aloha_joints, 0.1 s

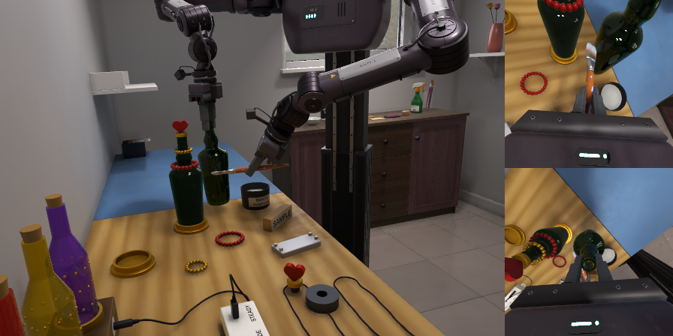R joints 96 74 -115 129 -74 -11 48, 329 -290 266, -1 -1 -100, -100 -8 1, 26. L joints 50 18 -96 92 -32 -19 -109, 341 -154 146, 2 -62 -78, -94 -28 20, 10. Torso joints 930. Base. Camera 1203 327 429, -84 -47 -27, -47 88 -6
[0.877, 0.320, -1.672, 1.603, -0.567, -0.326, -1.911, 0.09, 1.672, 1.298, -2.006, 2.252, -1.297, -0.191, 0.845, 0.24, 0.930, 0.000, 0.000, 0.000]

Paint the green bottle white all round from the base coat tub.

[0.853, 0.300, -1.697, 1.544, -0.530, -0.299, -1.956, 0.00, 1.674, 1.312, -2.003, 2.260, -1.287, -0.194, 0.838, 0.00, 0.930, 0.000, 0.000, 0.000]
